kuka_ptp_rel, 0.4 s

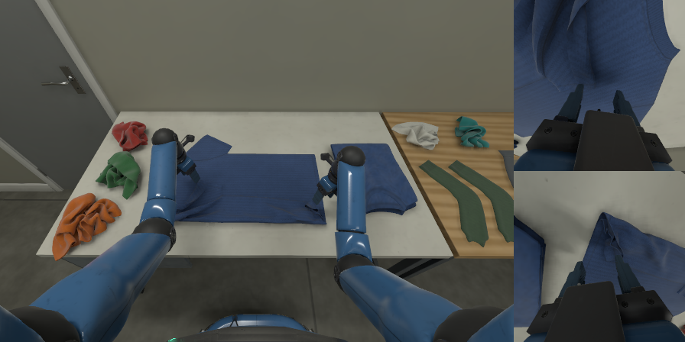R joints 8 21 89 9 -110 145, 552 -249 896, 1 14 -99, -50 86 12, 57. L joints 8 35 66 8 -95 137, 656 266 894, 11 -12 -99, 59 81 -3, 57. Torso joints 705. Base. Head 0 52. Camera 106 0 1624, 62 0 -79, 0 -100 0

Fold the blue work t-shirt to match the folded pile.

R: PTP_REL {A1 -6.51, A2 -0.19, A3 -1.89, A4 -6.57, A5 2.27, A6 8.20}
R: GRIP(64.7)
L: PTP_REL {A1 -4.38, A2 2.00, A3 -5.73, A4 -5.50, A5 -0.08, A6 12.45}
L: GRIP(61.9)
